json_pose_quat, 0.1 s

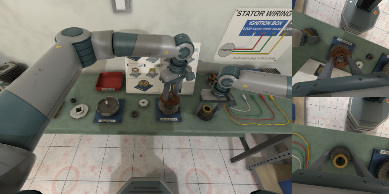R 511 -327 774, 0 0 -100, 2 100 0, 89. L 543 -125 881, 0 0 -100, -48 87 0, 51. Base. Head 0 50. Camera 134 -3 1362, 64 0 -77, 0 -100 0
{"right": {"position": [0.511, -0.327, 0.774], "rotation": [0.000, -0.009, -1.000, 0.000], "gripper": 0.089}, "left": {"position": [0.543, -0.125, 0.881], "rotation": [0.000, -0.250, 0.968, 0.001], "gripper": 0.051}, "base": [0.000, 0.000, 0.000], "head": [0.001, 0.872]}

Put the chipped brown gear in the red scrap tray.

{"right": {"position": [0.510, -0.327, 0.776], "gripper": 0.078}, "left": {"position": [0.543, -0.123, 0.923], "rotation": [0.000, -0.250, 0.968, 0.003], "gripper": 0.041}, "head": [0.001, 0.870]}
